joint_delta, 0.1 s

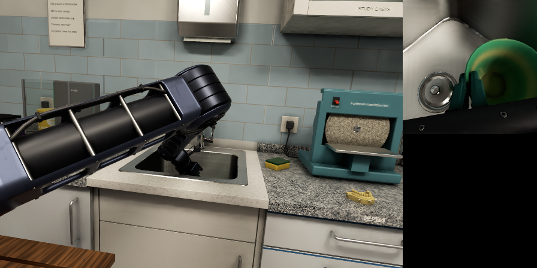R joints -45 70 56 84 -112 61 -93, 431 825 83, 53 42 -74, 76 -63 18, 6. Camera 564 -221 499, -14 97 -19, 99 15 6

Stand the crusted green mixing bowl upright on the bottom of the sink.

R500504500499496500502532
